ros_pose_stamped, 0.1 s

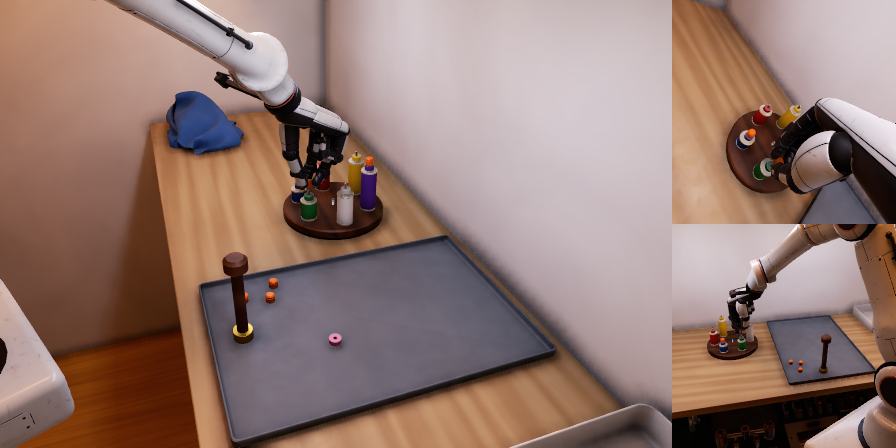R 727 55 117, -1 0 -100, 100 9 -1, 3, tips 22 53 176, 35 78 179, 9 78 178, -15 61 79, -31 59 72. Base. Camera 112 -676 603, 58 62 -53, 73 -68 1
pose: {position: {x: 0.7266, y: 0.0555, z: 0.1172}, orientation: {x: -0.675, y: -0.738, z: 0.002, w: 0.005}}
gripper: {position: 0.0033}
thumb: {thumb_x: 0.0218, thumb_y: 0.0530, thumb_z: 0.1764}
index: {index_x: 0.0345, index_y: 0.0778, index_z: 0.1788}
middle: {middle_x: 0.0087, middle_y: 0.0775, middle_z: 0.1778}
ring: {ring_x: -0.0146, ring_y: 0.0607, ring_z: 0.0793}
little: {little_x: -0.0312, little_y: 0.0595, little_z: 0.0720}
base: {forward: 0.0000, left: 0.0000, turn_left: 0.000}

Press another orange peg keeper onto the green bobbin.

pose: {position: {x: 0.7269, y: 0.0554, z: 0.1167}, orientation: {x: -0.676, y: -0.737, z: 0.002, w: 0.005}}
gripper: {position: 0.0000}
thumb: {thumb_x: 0.0234, thumb_y: 0.0681, thumb_z: 0.1715}
index: {index_x: 0.0322, index_y: 0.0687, index_z: 0.1755}
middle: {middle_x: 0.0089, middle_y: 0.0718, middle_z: 0.1753}
ring: {ring_x: -0.0141, ring_y: 0.0605, ring_z: 0.0797}
little: {little_x: -0.0303, little_y: 0.0589, little_z: 0.0727}
base: {forward: -0.0002, left: -0.0002, turn_left: 0.000}
